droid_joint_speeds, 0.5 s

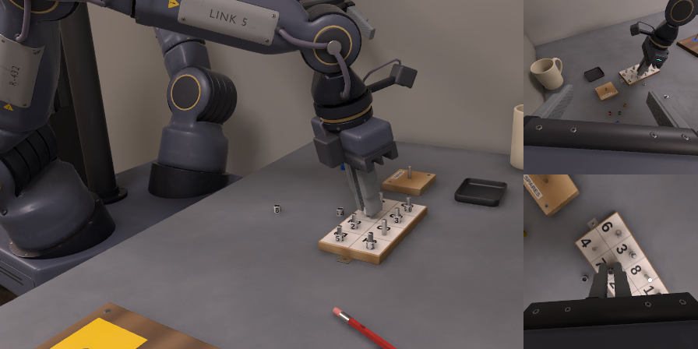R joints -16 46 19 78 -26 58 157, 528 42 32, 11 24 -97, 91 -42 0, 9. L joints 12 -35 -1 130 34 36 107, 358 240 215, 81 -34 -47, -43 -90 -10, 110. Torso joints 410. Camera 858 -542 318, -62 71 -34, 76 64 -6

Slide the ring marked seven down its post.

[0.00, 0.01, -0.01, 0.01, 0.00, -0.01, 0.00, 0.80, 0.00, 0.00, 0.00, 0.00, 0.00, 0.00, 0.00, 0.00, 0.000]
